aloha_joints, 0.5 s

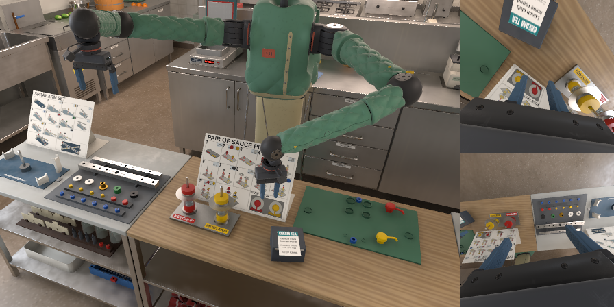R joints 107 56 -92 79 97 -103 23, 862 -517 583, 0 0 -100, 0 -100 0, 110. L joints 89 31 -108 96 86 -71 87, 795 71 186, 0 -1 -100, 36 -93 1, 40. Torso joints 777. Base. Camera 1820 171 1044, -81 -20 -55, -24 97 0
[1.546, 0.537, -1.887, 1.668, 1.505, -1.233, 1.515, 0.36, 1.864, 0.983, -1.607, 1.381, 1.686, -1.799, 0.407, 1.00, 0.777, 0.000, 0.000, 0.000]

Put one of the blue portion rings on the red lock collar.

[1.491, 0.708, -1.911, 1.683, 1.450, -1.178, 1.624, 0.36, 1.858, 0.986, -1.609, 1.383, 1.684, -1.791, 0.406, 1.00, 0.784, 0.000, 0.000, 0.000]
